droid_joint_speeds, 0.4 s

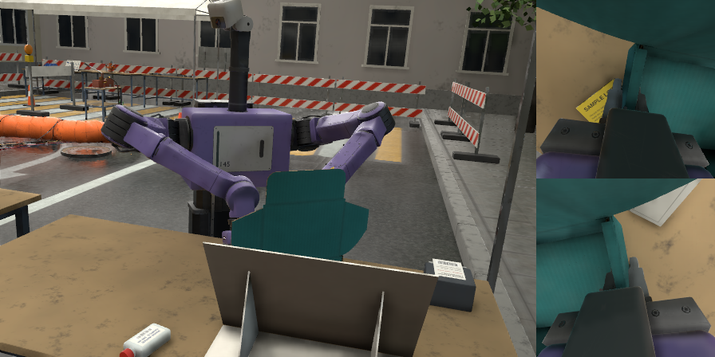R joints 109 32 56 102 -79 -66 88, 552 -121 858, 31 1 -95, 3 -100 0, 14. L joints 113 26 51 101 -76 -63 93, 549 104 860, 31 1 -95, 3 -100 0, 14. Torso joints 714. Base. Camera 1536 -476 1388, -90 36 -25, 36 93 6

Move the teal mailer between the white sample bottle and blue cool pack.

[0.20, 0.42, -0.21, 0.46, -0.17, -0.05, 0.37, 0.90, -0.08, -0.29, 0.12, -0.11, 0.04, 0.00, -0.09, 0.90, -0.002, 0.000, 0.000, 0.002]
